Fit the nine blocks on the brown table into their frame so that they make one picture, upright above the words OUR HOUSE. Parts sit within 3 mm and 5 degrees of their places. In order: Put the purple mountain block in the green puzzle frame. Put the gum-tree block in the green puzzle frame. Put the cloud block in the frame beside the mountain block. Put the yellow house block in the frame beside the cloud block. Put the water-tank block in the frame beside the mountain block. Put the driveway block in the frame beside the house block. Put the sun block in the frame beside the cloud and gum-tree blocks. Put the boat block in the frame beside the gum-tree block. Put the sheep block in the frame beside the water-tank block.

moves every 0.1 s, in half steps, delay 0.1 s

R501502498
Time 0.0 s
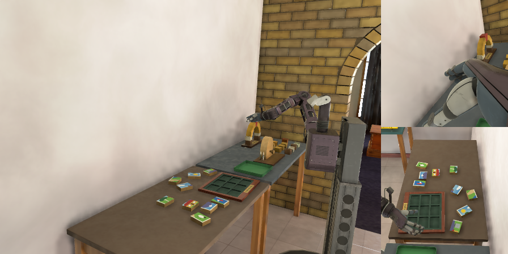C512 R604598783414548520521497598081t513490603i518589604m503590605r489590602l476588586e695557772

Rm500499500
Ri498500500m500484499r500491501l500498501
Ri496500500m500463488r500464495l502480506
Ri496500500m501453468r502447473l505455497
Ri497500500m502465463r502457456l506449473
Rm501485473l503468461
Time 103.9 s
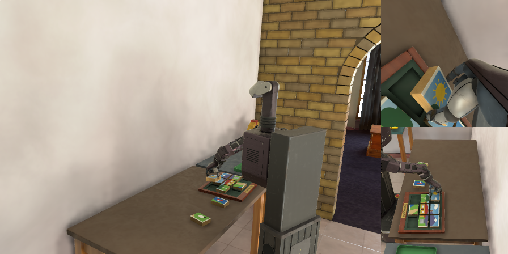C512 R539673692523595522414509550037t513505604i513571605m505538553r491535548l482535543e607595668

hold
hold
hold
hold
hold
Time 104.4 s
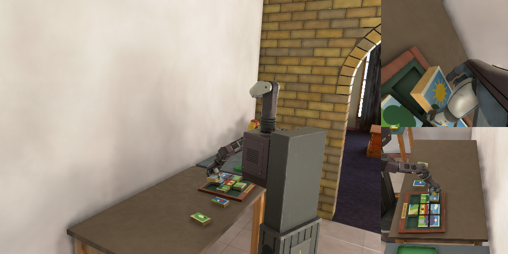C512 R539673692524595522414510550037t513505604i513571605m505538553r491535548l482535543e607595668

hold
R499506498
R495512495
R494518492
R494520492502498501500
R494522492
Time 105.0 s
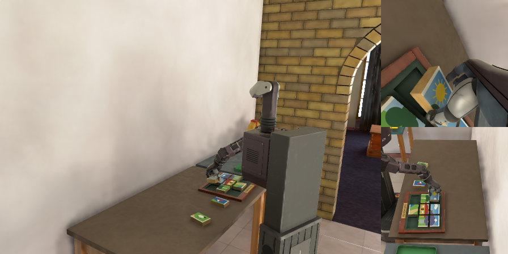C512 R538676691524595522414510550037t513505604i513571605m505538553r491535548l482535543e606597667

R493522494
R495522495
R497520497
R497518497
R499514498
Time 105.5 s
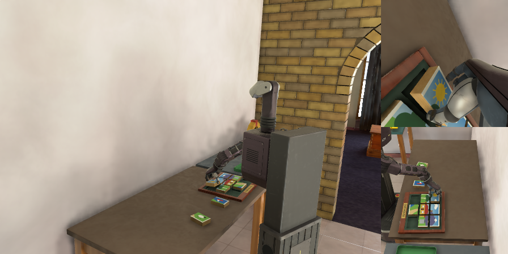C512 R537681690523595523414509550037t513505604i513571605m505538553r491535548l482535543e604601667

R498510499
R496508501
R498508499503500505500
R501508498506500510500
R504508499r500501499
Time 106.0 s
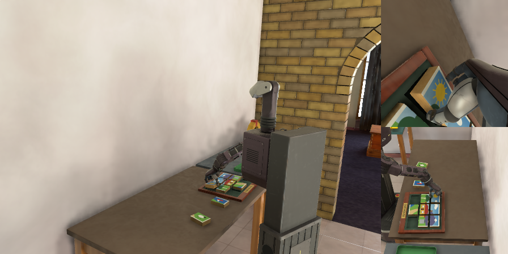C512 R537683690521595524414507550037t513505604i513571605m505538553r491535548l482535543e605603666

R502508501503500503500
R502510499507502498500
R499510496512502493500
R498508493515500492500
R495506495515500492500
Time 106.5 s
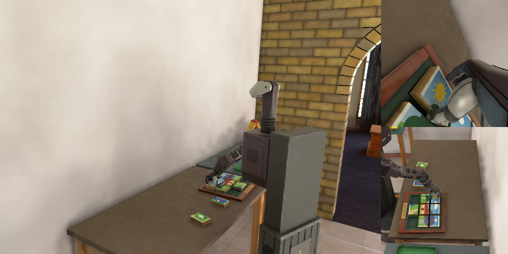C512 R537685690522593530414504551037t513505604i513571605m505538553r491536547l482535543e604606666

R499504496510500494500
hold
R499502498
hold
hold
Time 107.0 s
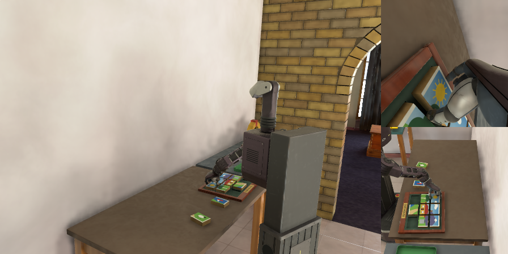C512 R537685690524590535414503551037t513505604i513571605m505538553r491536547l482535543e603607665

hold
Rt499510500i500491500
R501500498t500503500i500497500
Rt500499500i500501500
Rt500497500i500503500
Rt500497500
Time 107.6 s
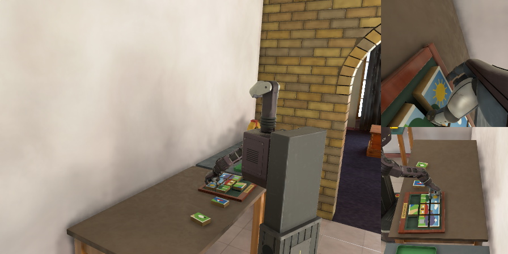C512 R537685690524590535414503551040t513504604i513573605m505538553r491536547l482535543e603607666

hold
R501498498
R501496498
R499492496t500497500e495486503
R498488493e497484503
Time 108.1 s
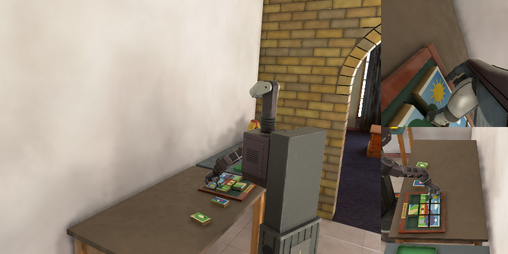C512 R537684690524590535414503551041t513503604i512575605m505538553r491536547l482535543e603605666

R496480493t501497500
R496476493
R495474488500496500500
R497472482500492500500t499501500i500501500m500499503r500499502l500499501
R499474473500486500500t499502500m500499506r500498505l500498504
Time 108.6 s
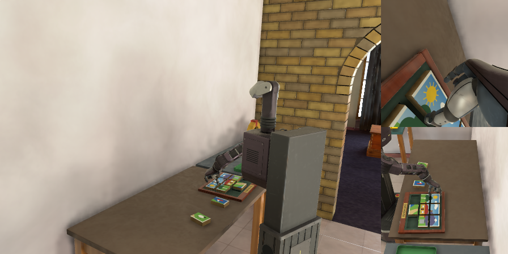C512 R536679688524590536413503549044t514500604i512575605m505538553r491536547l482535543e603602666

R503476468500480500500t499498500i500505500m500498506r500500504l500499503
R505482460500472500500m500500505r500500503l501498503
R508486457499466502500m500500504l501499504
R511492453499462502500r500500502
R514498452498462501500e529484502
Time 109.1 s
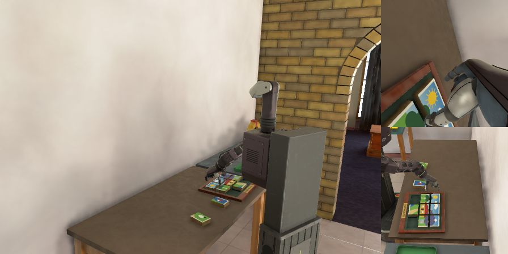C512 R537673678513590541403502525047t513499604i512580605m505536562r492535552l482532549e611598668

R514500452498460499500m500500501r500500502e525486501
R514502452498460499500e529490500
R514504452499460502500e527494499
R514504452499460502500r500500501e521490500
R514504452498458501500e521488500
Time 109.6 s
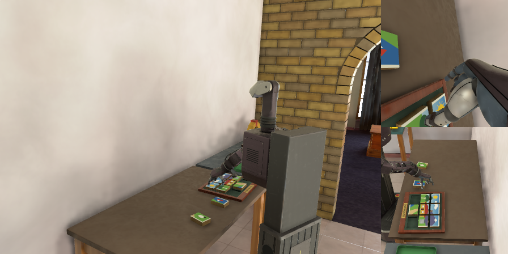C512 R540673667499591542400502495047t513498604i512580605m505536562r492535554l482532550e616596668

R514504452498458499500r500499501
R514508452498460499500
R512510451498460499500
R511510453498460501500
R513510454498460499500
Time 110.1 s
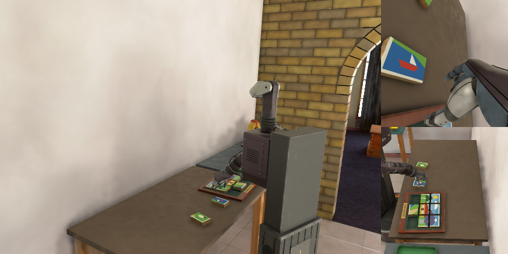C512 R543675654483591537410501457047t513498604i512580605m505536562r492534555l482532550e620593667

R513512454498460499500
R511512453498460499500
R511514455498462499500
R511514460498464499500
R510514463500468500500
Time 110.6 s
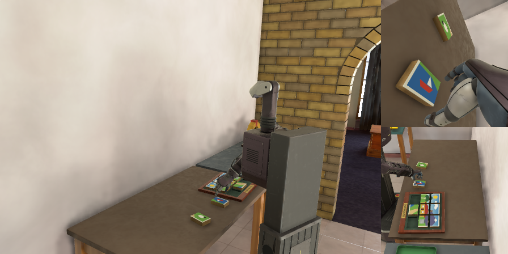C512 R546678642472592528429500429047t513498604i512580605m505536562r492534555l482532550e617591668

R507510469500474500500
R504508478498482499500
R502506486498488499500
hold
hold
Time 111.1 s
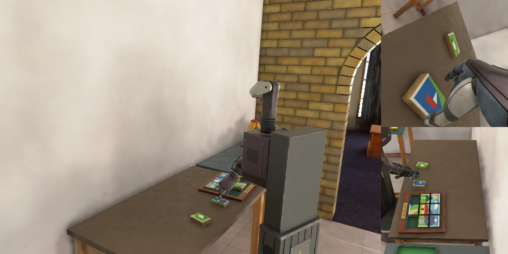C512 R547679637468592523441500419047t513498604i512580605m505536562r492534555l482532550e614591668

R501502498500500500500
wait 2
R498506499
R496512501
R493518502
R491522504
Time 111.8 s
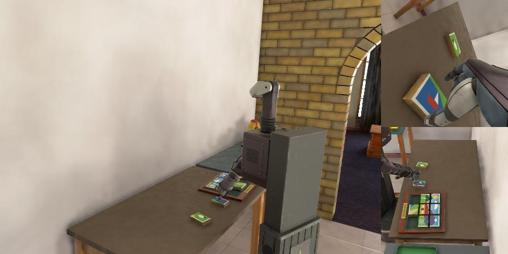C512 R547681638468592523441500419047t513498604i512580605m505536562r492534555l482532550e614592668

R491526504
R491526504
R493522504
R493518504t500505500i500496500
R495514503
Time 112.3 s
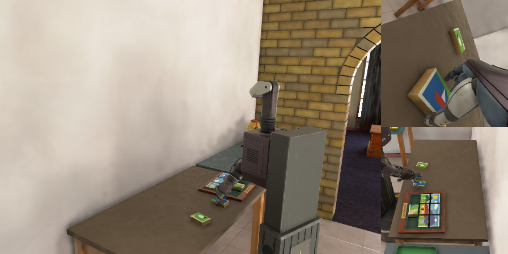C512 R545686639468592523441500419047t513499604i512579605m505536562r492534555l482532550e612596668

R498510501t500505500i500496500
Rt500504500i500496500
Rt500505500i500496500
Ri500496500
Rt500501500i500498500
Rt500505500i500494500m500500499r500500499
Rt501510500i501489500m500500497r500500497l500500498
Rt501512500i501488500l501500498
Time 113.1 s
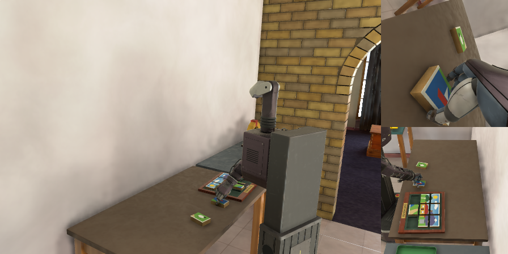C512 R545687639468592523441500419037t513505604i512573605m505536561r492534554l482532549e611598668

Rt501513499i501487499m500500497l501500498
R498498499m500500497r500500498l501500498
R498492499r500500498
R499486498m500500497r500500498l500500498
R501480498
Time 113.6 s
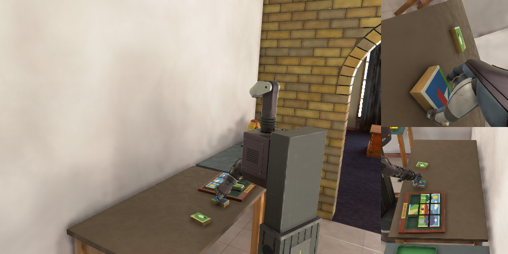C512 R544686639468592523441500419036t513506604i513572605m505537557r492534551l483532546e611596668

R500474500t500513500m500500498r500500498l500500498
R500470500m500500498r500500498l500501498
R501468502500504500500
R504468507500512500500
R509470513498518499500m500501499r500501499l500501499
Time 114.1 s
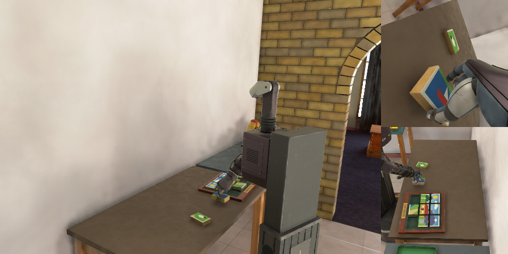C512 R545678640469592524438500421036t513506605i513572605m505537554r492533549l482533544e613590668

R514474516496524499500
R516480523496530499500
R518486526498536499500
R519490528498540499500m500500499r499501499l500501500
R519494528496540499500
